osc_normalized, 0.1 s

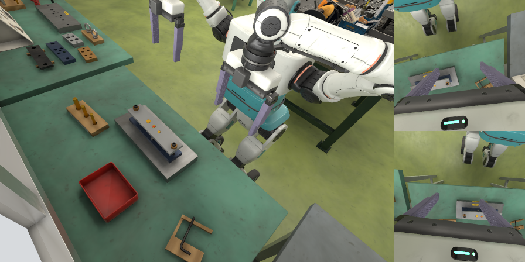R 397 -191 259, 0 0 -100, 0 100 0, 128. L 404 177 244, 0 0 -100, 0 100 0, 128. Base. Camera 783 400 647, -47 -44 -76, -78 62 12

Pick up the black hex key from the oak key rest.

[0.000, 0.000, 0.000, 0.000, 0.000, 0.000, -1.00, 0.000, 0.000, 0.000, 0.000, 0.000, 0.000, -1.00, 0.159, 0.000, 0.003]
